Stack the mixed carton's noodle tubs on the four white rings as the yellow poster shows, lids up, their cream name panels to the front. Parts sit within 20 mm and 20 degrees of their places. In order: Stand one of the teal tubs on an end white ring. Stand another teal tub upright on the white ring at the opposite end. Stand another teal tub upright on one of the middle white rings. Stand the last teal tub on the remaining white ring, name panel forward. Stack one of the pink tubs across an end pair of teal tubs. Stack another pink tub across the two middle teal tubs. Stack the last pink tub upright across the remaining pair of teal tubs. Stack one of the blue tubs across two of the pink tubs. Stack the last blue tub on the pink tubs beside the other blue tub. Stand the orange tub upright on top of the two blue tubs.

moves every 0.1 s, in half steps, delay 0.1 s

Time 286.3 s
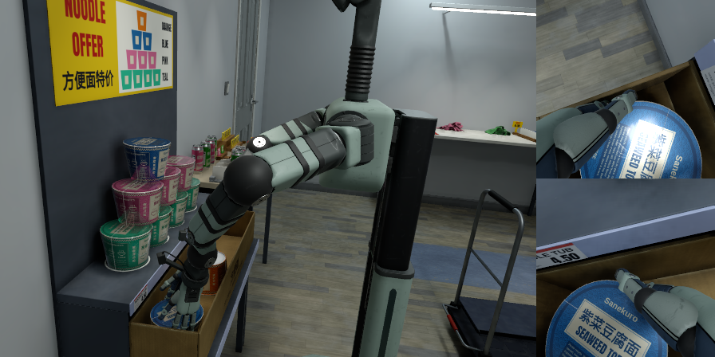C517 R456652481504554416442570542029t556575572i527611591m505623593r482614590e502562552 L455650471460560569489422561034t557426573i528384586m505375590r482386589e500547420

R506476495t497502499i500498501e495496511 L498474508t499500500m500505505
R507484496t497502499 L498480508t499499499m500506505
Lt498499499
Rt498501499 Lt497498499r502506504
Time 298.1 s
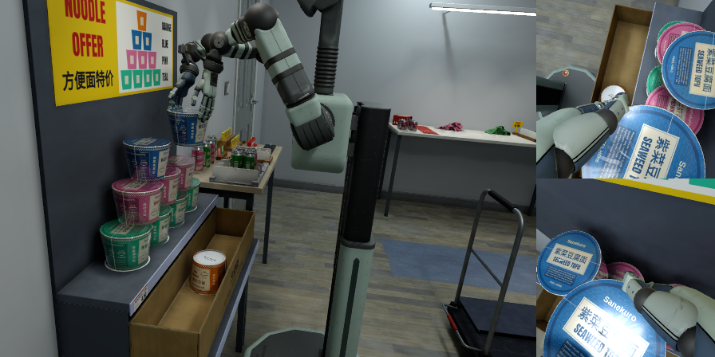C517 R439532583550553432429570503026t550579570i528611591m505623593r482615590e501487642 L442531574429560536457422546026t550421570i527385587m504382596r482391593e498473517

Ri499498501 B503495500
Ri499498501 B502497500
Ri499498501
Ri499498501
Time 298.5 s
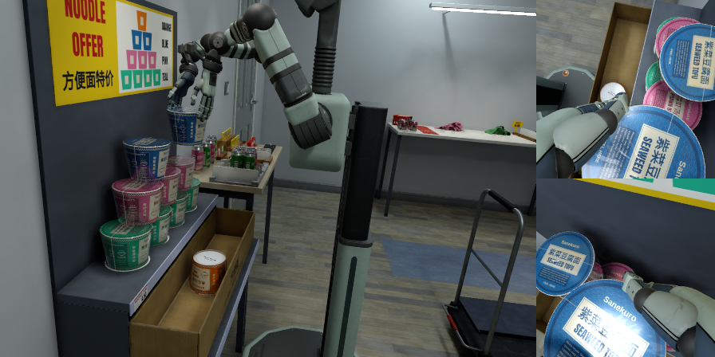C517 R438532586550553432429570503026t550579570i528611591m505623593r482615590e500487645 L441531577429560535457422546026t550421570i527385587m504382596r482391593e497473519

Ri499498501
Ri499498501
Ri499498501
Ri499498501
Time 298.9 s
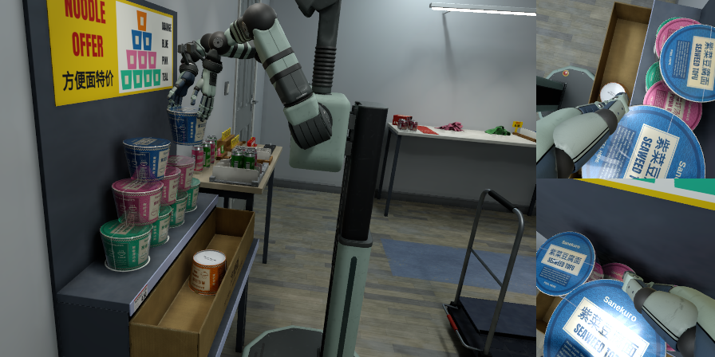C517 R438532585550553432429570503026t550579570i528611591m505623593r482615590e500487645 L441531577429560536457422546026t550421570i527385587m504382596r482391593e497473519

Ri499498501
Ri499498501
Ri499497501
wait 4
R492510498 L482508503
R475524501500496500500 L465522506
R449542503 L439540508
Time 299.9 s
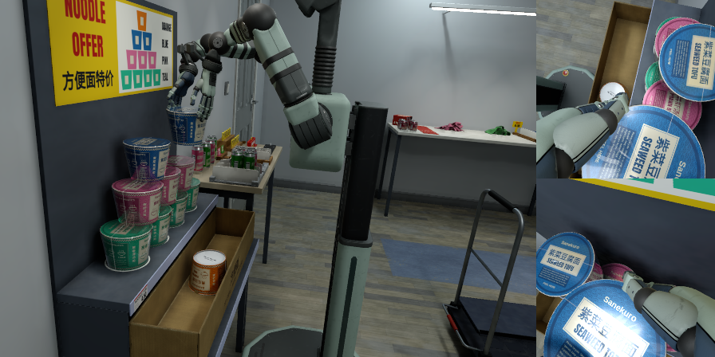C517 R437533586550554432429570503026t550578570i528611591m505623593r482615590e499488644 L441531577428560536457422545026t550421570i527385587m504382596r482391593e496473520

R434556505 L422554509
R439562502i499498501 L429558507
R458558500i499498501 L448554505
R486548498i499498501 L475546501
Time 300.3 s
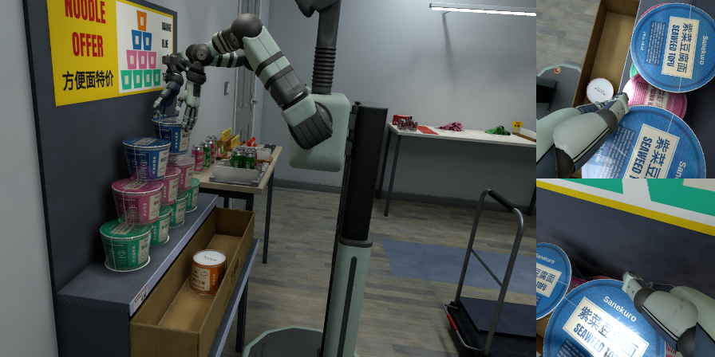C517 R423544588551554432429570502026t550579570i528611591m505623593r482615590e489496637 L427542579429560536457422546026t550422570i527385587m504382596r482391593e489479525

R506538495i499498501 L494536500503498505500
R512528493i499498501 L500524500
R510518495t506496502i501507492m500504496r499505494 L500516500
R506510495i501508491 L499506498t502501501m500499499r502503503
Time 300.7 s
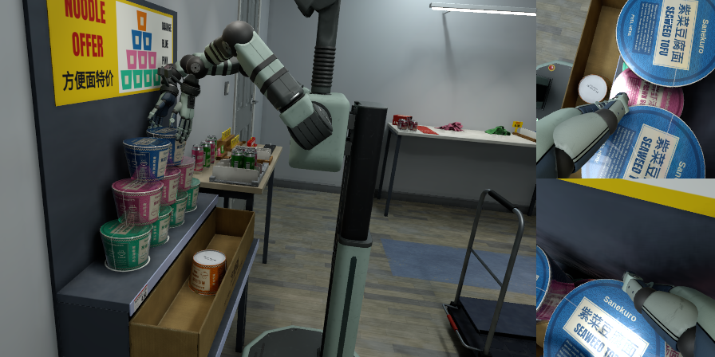C517 R420552588550554432429570503026t550579570i528611591m505623593r482615590e486500636 L424551579428560535457422545026t550422570i527385587m504382596r482391593e484483525

R503506497i501508491m500504496 L502502494t505503502i501498497m500494495r500495496
R501500498t504498501i500505494m500502497r500503497 L509498492t506504502i501497497m501491492r499489491
R499496502 L514496490t505504502m501492493r499489490
R499496502i500501498m500501498r500502497 L515496492
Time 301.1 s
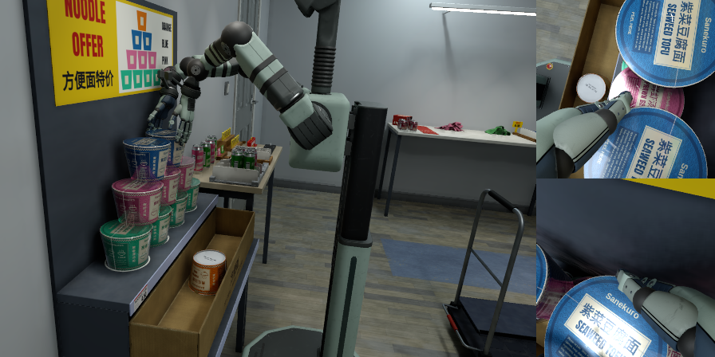C517 R420554588551553433429570502035t556575572i528618584m505627589r481617587e486501636 L424552579427559536458421544031t554424572i528384587m504377592r482387590e484484524

R499498502m500503497r500502498 L512498493
R500498500i500500499r500501499
Ri500501499
Rm500501499r500501498
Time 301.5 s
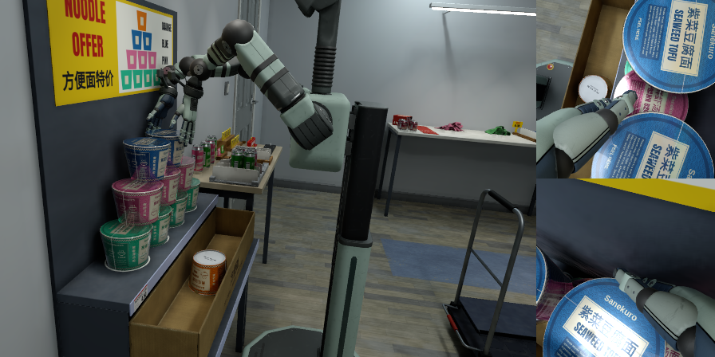C517 R420553588551553433429570502035t558574573i528617585m505626589r482619586e485502635 L426551577427559536458421544036t557426573i528382584m505373588r481380584e484483522

hold
L502498499
Rr499502497
R504498499
